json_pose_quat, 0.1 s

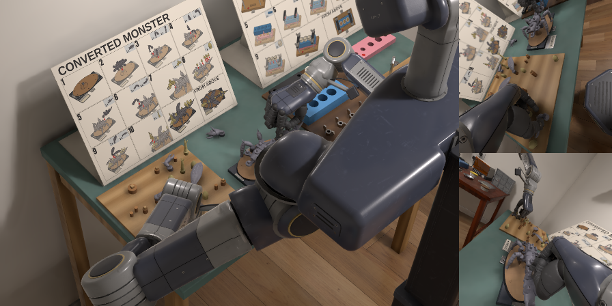R 441 -142 64, 1 35 -94, 17 92 35, 0, tips 21 44 80, 17 47 124, 6 43 74, -10 40 67, -23 38 60. L 352 193 26, -17 16 -97, -70 67 23, 7, tips 15 -30 124, 15 -62 125, 7 -43 74, -10 -40 66, -21 -39 59. Base. Camera -402 787 1345, 50 -46 -73, -66 -75 1
{"right": {"position": [0.441, -0.142, 0.064], "rotation": [0.010, -0.086, -0.980, -0.178], "gripper": 0.000, "thumb": [0.021, 0.044, 0.080], "index": [0.017, 0.047, 0.124], "middle": [0.006, 0.043, 0.074], "ring": [-0.010, 0.040, 0.067], "little": [-0.023, 0.038, 0.060]}, "left": {"position": [0.352, 0.193, 0.026], "rotation": [0.049, 0.391, -0.913, -0.107], "gripper": 0.007, "thumb": [0.015, -0.030, 0.124], "index": [0.015, -0.062, 0.125], "middle": [0.007, -0.043, 0.074], "ring": [-0.010, -0.040, 0.066], "little": [-0.021, -0.039, 0.059]}, "base": [0.000, 0.000, 0.000]}

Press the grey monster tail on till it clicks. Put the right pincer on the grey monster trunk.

{"right": {"position": [0.441, -0.139, 0.047], "rotation": [0.015, -0.087, -0.981, -0.171], "thumb": [0.021, 0.044, 0.081], "index": [0.016, 0.049, 0.125], "middle": [0.007, 0.043, 0.074]}, "left": {"position": [0.353, 0.193, 0.026], "rotation": [0.051, 0.391, -0.913, -0.107], "gripper": 0.008, "index": [0.015, -0.065, 0.126], "middle": [0.006, -0.043, 0.074], "ring": [-0.010, -0.040, 0.065]}}
